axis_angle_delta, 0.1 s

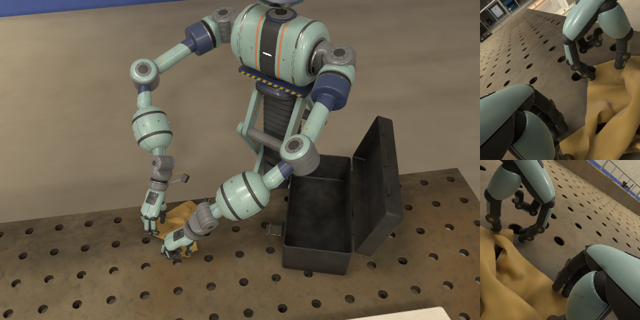R 647 -69 15, 2 1 -100, 97 23 3, 31, tips 13 24 124, 24 71 125, 6 70 125, -10 40 66. L 683 63 14, -1 1 -100, -68 73 1, 28, tips 15 -24 124, 24 -68 125, 6 -68 125, -10 -40 66. Camera 1162 731 1212, -54 -45 -71, -61 79 -4

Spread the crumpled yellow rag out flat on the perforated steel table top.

right position: 0.2 0.0 -0.8; rotation: -0.31 0.90 -0.31 0.2; gripper: 3.2; thumb: 0.1 -0.1 0.1; middle: 0.0 0.0 0.0; ring: 0.0 0.0 0.0
left position: -0.2 0.1 -1.7; rotation: 0.42 0.72 -0.55 0.6; gripper: 2.8; thumb: 0.0 -0.1 0.0; index: 0.0 -0.1 0.0; middle: 0.0 0.0 0.1; ring: 0.0 0.0 0.0
